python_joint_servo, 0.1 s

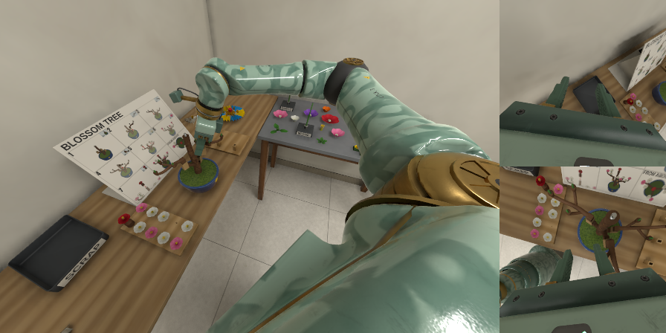R joints 99 49 -91 101 -110 78 -28, 546 -183 243, 21 33 -92, 84 -54 0, 39. L joints 68 69 -41 94 -123 73 -17, 614 429 341, 71 -19 -67, -26 -97 0, 50. Torso joints 298. Base. Head -40 48. Camera 142 -51 592, 51 -43 -75, -64 -77 0
right.servo_j([1.733, 0.863, -1.588, 1.764, -1.915, 1.367, -0.490])
right.gripper.move(0.039)
left.servo_j([1.181, 1.206, -0.718, 1.636, -2.151, 1.279, -0.292])
left.gripper.move(0.050)
torso.move(0.298)
base.move(0.000, 0.000, 0.000)
head.move(-0.699, 0.842)

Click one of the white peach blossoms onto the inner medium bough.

right.servo_j([1.636, 0.875, -1.565, 1.910, -1.978, 1.232, -0.344])
right.gripper.move(0.044)
left.servo_j([1.181, 1.206, -0.718, 1.637, -2.152, 1.280, -0.291])
